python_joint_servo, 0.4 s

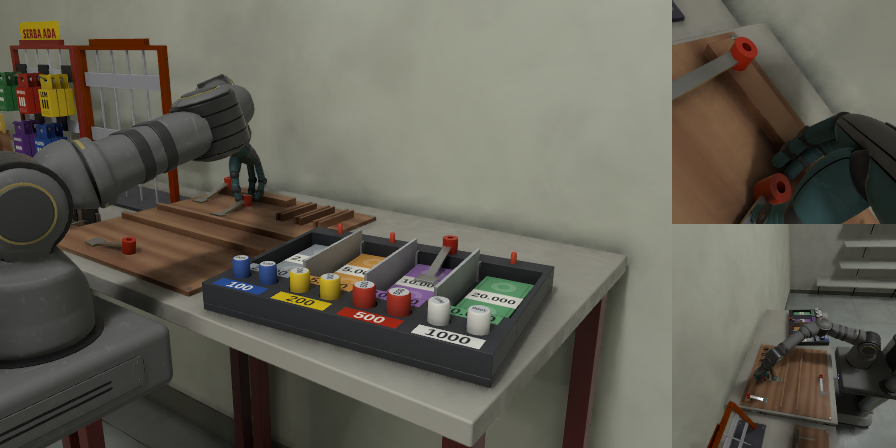R joints 16 76 85 69 -95 71 49, 601 211 24, -16 -3 -99, 98 12 -16, 35, tips 12 20 105, 19 66 106, 3 68 106. Torso joints 442. Base. Camera -234 -670 324, 76 59 -29, 61 -79 -1
arm.servo_j([0.275, 1.320, 1.476, 1.203, -1.667, 1.246, 0.853])
arm.gripper.move(0.035)
arm.move_thumb(0.012, 0.020, 0.105)
arm.move_index(0.019, 0.066, 0.106)
arm.move_middle(0.003, 0.068, 0.106)
torso.move(0.442)
base.move(0.000, 0.000, 0.000)

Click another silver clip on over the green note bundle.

arm.servo_j([0.274, 1.322, 1.477, 1.197, -1.664, 1.246, 0.845])
arm.gripper.move(0.034)
arm.move_thumb(0.012, 0.016, 0.105)
arm.move_index(0.018, 0.063, 0.105)
arm.move_middle(0.004, 0.063, 0.106)
